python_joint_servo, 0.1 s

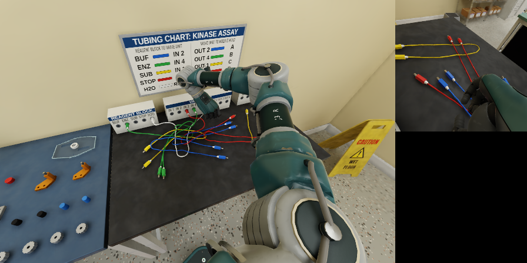R joints 99 55 -115 69 -91 109 13, 500 -478 66, 12 -30 -95, -99 -9 -10, 9, tips 17 30 106, 18 64 108, 6 43 74, -10 40 66, -22 39 59. Torso joints 661. Base. Head -41 46. Camera 115 -58 533, 53 -45 -72, -65 -76 0
arm.servo_j([1.723, 0.967, -1.999, 1.213, -1.582, 1.902, 0.222])
arm.gripper.move(0.009)
arm.move_thumb(0.017, 0.030, 0.106)
arm.move_index(0.018, 0.064, 0.108)
arm.move_middle(0.006, 0.043, 0.074)
arm.move_ring(-0.010, 0.040, 0.066)
arm.move_little(-0.022, 0.039, 0.059)
torso.move(0.661)
base.move(0.000, 0.000, 0.000)
head.move(-0.707, 0.804)

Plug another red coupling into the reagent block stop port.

arm.servo_j([1.685, 1.011, -2.008, 1.116, -1.584, 1.891, 0.193])
arm.move_little(-0.021, 0.039, 0.059)
